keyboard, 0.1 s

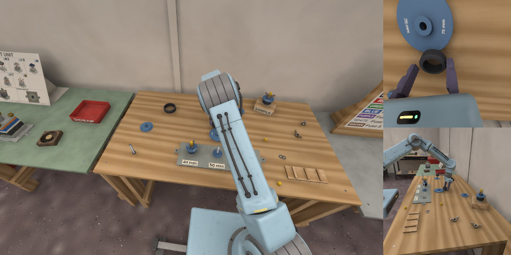R 108 623 575, 2 97 -26, -100 -1 -8, 60. Base. Camera 653, 0 76 66, 100 0 0

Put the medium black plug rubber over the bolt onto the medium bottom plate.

> d1 f3 s1
